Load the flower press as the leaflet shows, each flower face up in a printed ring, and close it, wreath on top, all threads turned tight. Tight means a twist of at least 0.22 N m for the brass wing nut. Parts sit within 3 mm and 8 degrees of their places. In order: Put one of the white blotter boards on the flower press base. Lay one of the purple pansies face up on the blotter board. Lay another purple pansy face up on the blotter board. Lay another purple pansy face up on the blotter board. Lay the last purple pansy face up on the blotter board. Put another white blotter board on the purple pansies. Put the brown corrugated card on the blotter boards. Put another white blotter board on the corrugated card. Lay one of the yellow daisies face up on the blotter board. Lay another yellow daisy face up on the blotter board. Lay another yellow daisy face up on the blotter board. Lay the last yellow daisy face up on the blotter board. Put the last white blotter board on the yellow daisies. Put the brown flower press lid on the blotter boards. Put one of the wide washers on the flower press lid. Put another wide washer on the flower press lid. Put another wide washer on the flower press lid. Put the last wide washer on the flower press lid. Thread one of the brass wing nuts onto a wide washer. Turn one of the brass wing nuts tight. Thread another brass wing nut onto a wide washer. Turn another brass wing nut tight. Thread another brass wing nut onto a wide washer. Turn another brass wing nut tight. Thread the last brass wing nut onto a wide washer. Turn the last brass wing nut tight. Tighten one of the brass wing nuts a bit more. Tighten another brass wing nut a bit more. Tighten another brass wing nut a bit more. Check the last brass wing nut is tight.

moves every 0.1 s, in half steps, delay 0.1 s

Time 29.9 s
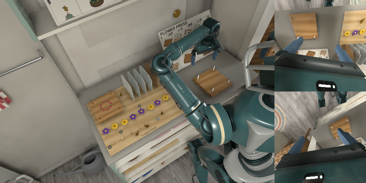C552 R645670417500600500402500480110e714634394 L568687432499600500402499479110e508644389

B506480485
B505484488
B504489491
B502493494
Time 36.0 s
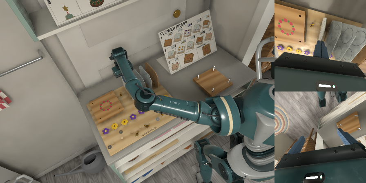C552 R659670420500600501401500485110e727634394 L455712429499600500588501548001e486665360

L500478500
L500456500
L502446501
L506452492
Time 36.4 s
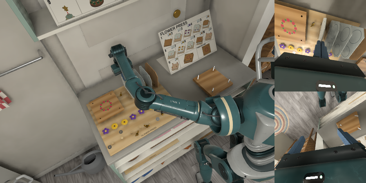C552 R659670420500600501401500485110e727634394 L454706428499600500588501548001e486664361

L526472453504502491500
L548496409508500486500
L557506389509500484500
L559506392509500484500
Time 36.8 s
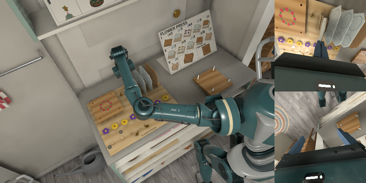C552 R659670420500600500401500485110e727634394 L462701416506600504587493548001e484668350

L544504424505500486500
Re501500498 L525504454501500491500e505532462
L516502467502500494500e502512470
Re500498500 L514502470501500496500e505506469
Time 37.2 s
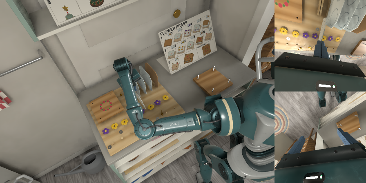C552 R659670420500600500401500485110e727634394 L470702401513599508587484548001e483682334

L515500472501500496500e504508473
L515502472501500496500e504506471
L514500473502500497500
L519502467502500494500
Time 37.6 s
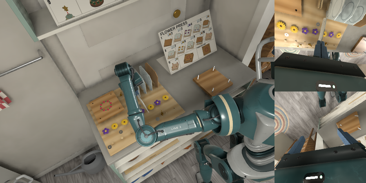C552 R659670420500600500401500485110e727634394 L473702395516598510586481547001e485684327

L535502441505500489500e520512433
L550504415508500486500e537506399
L561502411509500484500e547496396
L564502423509500484500e554486403
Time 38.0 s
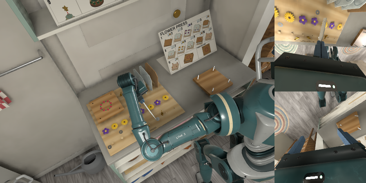C552 R659670420500600500401500485110e727634394 L481702380523596514584473546001e489685313

L564504440509500484500e555482416
L565504453510500483500e556476425
Re498502499 L565502468508500481500e552474441
L567500481508500481500e542484454
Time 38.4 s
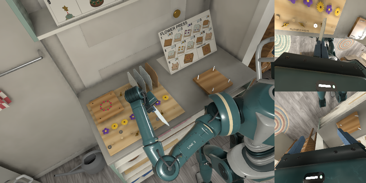C552 R659670420500600500401500485110e727634394 L496703368534592521580460544001e502682294

L570502498510500483500
L573502515509500484500
L574502531509500484500
L575502546510500483500
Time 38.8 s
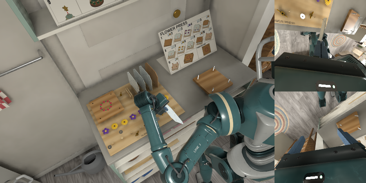C552 R659670420500600501401500485110e727634394 L511703369545585527575448541001e508681287

L575502563508500481500e471508526
L578500577507500483500
L578500590509500484500
L579500600509500484500
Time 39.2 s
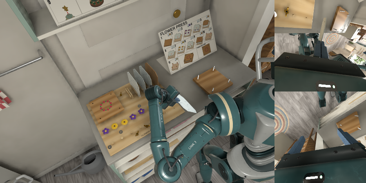C552 R659670420500600500401500485110e727634394 L528704384555577532568436537001e503681292

L578502604510500483500
L576502603512498484500
L576500603510498485500
L579500603509498484500
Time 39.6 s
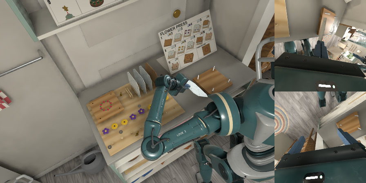C552 R659670420500600501401500485110e727634394 L545704406564568537559426533001e490679311

L579506596508498486500
L583514584507500490500
L583526566
Re500500500 L579538554e499512605
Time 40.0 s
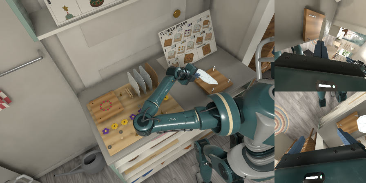C552 R659670420500600501401500485110e727634394 L563707425570560539553420529001e483680338

L572544544
L561544536
L535530523
L513512509
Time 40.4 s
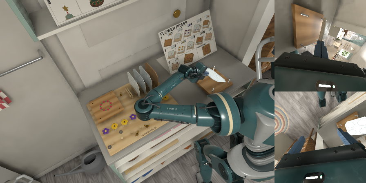C552 R659670420500600501401500485110e727634393 L578716433570560540552420529001e484683359

L500502503
hold
hold
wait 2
L516510512499498502500
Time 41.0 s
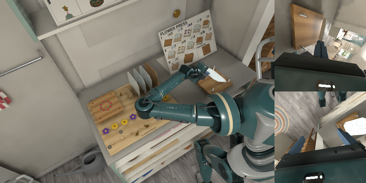C552 R659670420500600501401500485110e727634393 L578716434569560540552420529001e484684361

L534520522496498502500
L531524519
L519522511499500502519
L509512504
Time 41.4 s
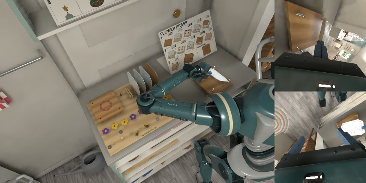C552 R659670420500600500401500485110e727634394 L583720437568561540553421531001e487685369

hold
hold
L496504499
L487524494
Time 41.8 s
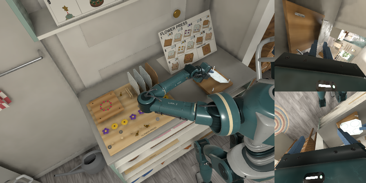C552 R659670420500600501401500485110e727634393 L585721438568562540553421531020e487686371

L478548489
L478556489
L483554490
L489544492
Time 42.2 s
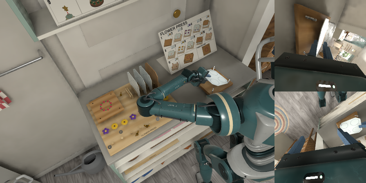C552 R659670420500600501401500485110e727634394 L581730436568561540553421531020e486688366

L491532496
L486518492
L479506488
L476500485
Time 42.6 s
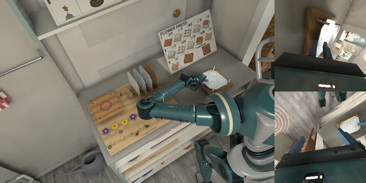C552 R659670420500600500401500485110e727634394 L578737435568561540553421530020e485690363

L479498488
L487500494
hold
hold
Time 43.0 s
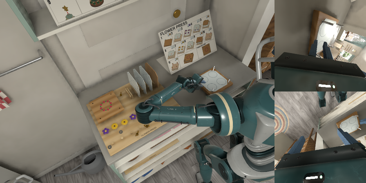C552 R659670420500600501401500485110e727634394 L574737432568562540553421530020e484689358

hold
L500482500
L492468497500504503536
L457480484503522517500
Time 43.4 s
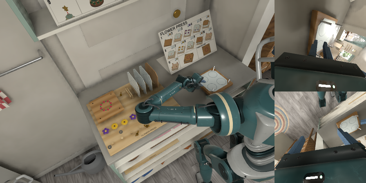C552 R659670420500600500401500485110e727634394 L574735432568562539554421530021e484689358

L420498470505540531500
L405502462506550536500
L400504461508554537500
L399506463507554539500
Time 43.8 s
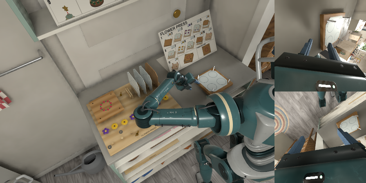C552 R659670420500600501401500485110e727634394 L557733425562575523576435508056e483685351

L396506463507552539500
L395506465507552539500
L394506466505552541500
L394504466505552541500
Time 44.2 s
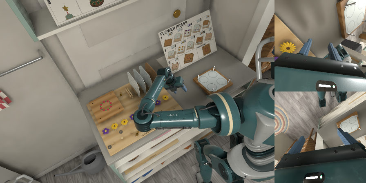C552 R659670420500600501401500485110e727634394 L534734418544590506587459472056e483683345

L392504465507552542500
L391504467508552540500
L394506469507552539500
L410514475504544535500
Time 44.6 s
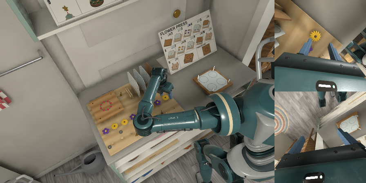C552 R659670420500600501401500485110e727634394 L511735410516599499577487438056e483681339

L432520481503532527500
L461516489501518516500
L485508497
hold
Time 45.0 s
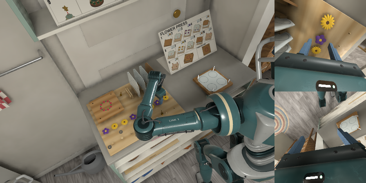C552 R659670420500600501401500485110e727634394 L499738407500600499564499423056e483680334

L500500500
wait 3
L504514501502502501497
L509526501502502501496
L507530500
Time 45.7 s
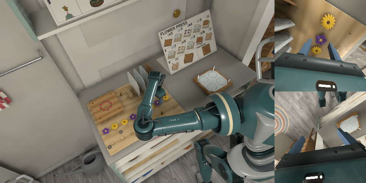C552 R659670420500600501401500485110e727634393 L499739407500600500564500423053e483680334

L503526500501500498497
hold
L500504500
hold
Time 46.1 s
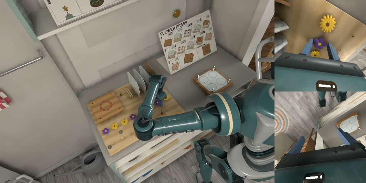C552 R659670420500600501401500485110e727634393 L500744407500600500564500423049e483680334

L500500500500500500497
L500500500500500500496
L500500500500500500497
hold
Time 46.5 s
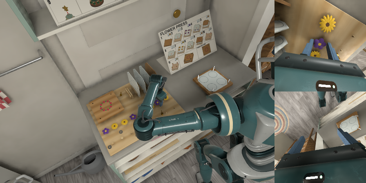C552 R659670420500600501401500485110e727634393 L500744407500600500564500423045e483680334

L500500500500500500497
hold
L500500500500500500497
hold
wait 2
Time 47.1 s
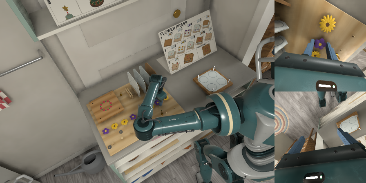C552 R659670420500600501401500485110e727634393 L500744407500600500564500423039e483680334

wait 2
L500482500
L506468502
L546474511
L590486522499500502500
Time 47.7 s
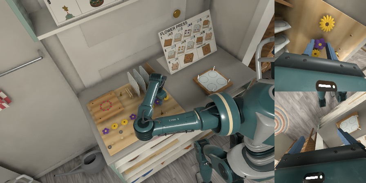C552 R659670420500600501401500485110e727634393 L500742407500600501564500423039e483680334

L606492526
L607494529
L600494529
L596494531e511516591
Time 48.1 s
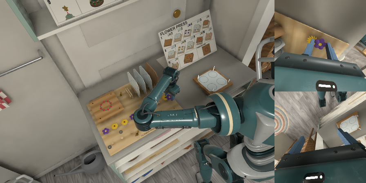C552 R659670420500600501401500485110e727634394 L522738413499600500564501423039e483684349

L591494530e520510596
L590494532
L600494542498500499500
L612492553
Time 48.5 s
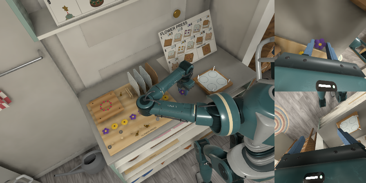C552 R659670420500600501401500485110e727634393 L543737420499600500564501423039e487687370

L616492561
L615492567
L605492570
L595492573
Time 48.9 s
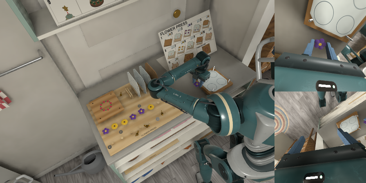C552 R659670420500600501401500485110e727634393 L567735433500600499564500423039e503690396

L592492575
L585494573
L571506563
L551516546
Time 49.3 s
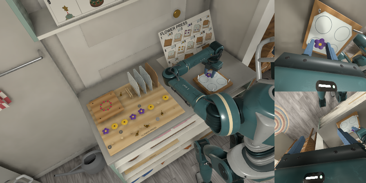C552 R659670420500600501401500485110e727634393 L588734449500600499564500423039e523689413

L529514528
hold
L500502503
hold
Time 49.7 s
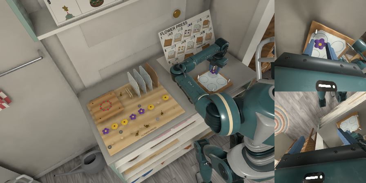C552 R659670420500600501401500485110e727634393 L595736455500600500564500423039e532690417

hold
hold
hold
L500514500
L503528500
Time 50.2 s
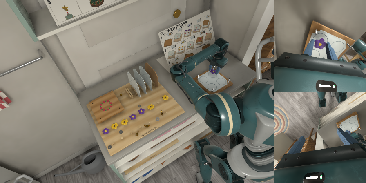C552 R659670420500600501401500485110e727634393 L595737455500600500564500423039e531690416

L503528500
L502520501500500500510
L500510500
hold
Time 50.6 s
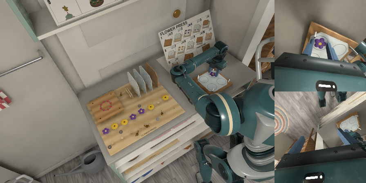C552 R659670420500600501401500485110e727634393 L596742455500600500564500423046e532692416

hold
L500500500
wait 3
L500482500
L498462499500500500507
L487444494500502500500
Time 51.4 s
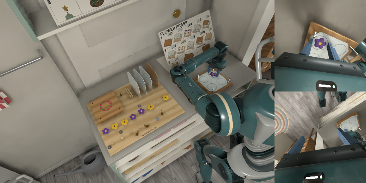C552 R659670420500600500401500485110e727634393 L596741455500600500564500423049e532692416

L470436484500506500500
L439454469500514500500
L411482456500522500500
L395500447500528500500
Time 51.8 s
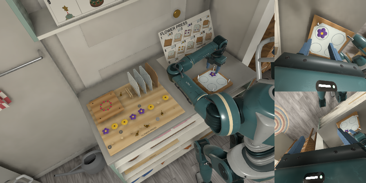C552 R659670420500600501401500485110e727634393 L589729451500600500560500420056e525686414

L389506443499530502500
L387508442499528502500
L386508443498528499500
L386510443498528499500e420494394
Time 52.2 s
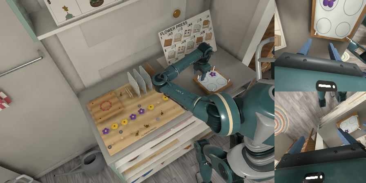C552 R659670420500600500401500485110e727634393 L565729439500600501542501409056e504687398

L386510443499528502500
L389508443499528502500
L387508442500528500500
L386506443500528500500
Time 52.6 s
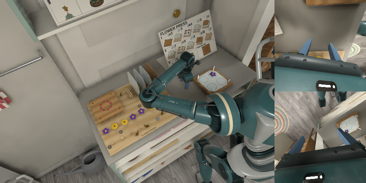C552 R659670420500600501401500485110e727634394 L540731427500600500521500402056e488686373

L389508443500528500500
L387508444500528500500
L387506444499528502500
L387506444499528502500
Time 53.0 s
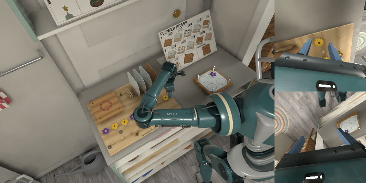C552 R659670420500600500401500485110e727634394 L515733414501600501500501400056e483683346

L389508446500528500500
L386508443502530501500e514484422
L390508444502528501500
L406516453500524503500
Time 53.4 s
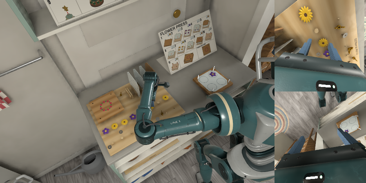C552 R659670420500600500401500485110e727634394 L493734403501600500482500402056e485678326

L429524465499518502500
L460518481499510502500
L485508494
hold
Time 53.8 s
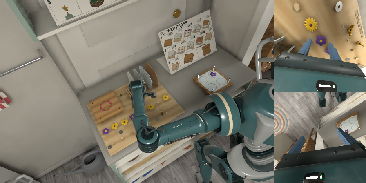C552 R659670420500600501401500485110e727634394 L475738394500600500466500406056e487676320

L500500500500500500500
hold
hold
hold
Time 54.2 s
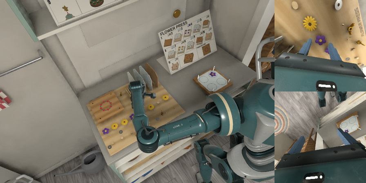C552 R659670420500600501401500485110e727634394 L474738393500600500466500406056e487676319

L503514500500502500497
L502526497500502500496
L502530497
L501524498500500500497
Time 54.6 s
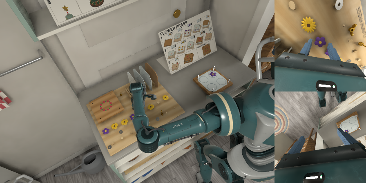C552 R659670420500600501401500485110e727634394 L475742393500600500465500406052e487676320

L501514498
L500504500
hold
L500500500500500500497
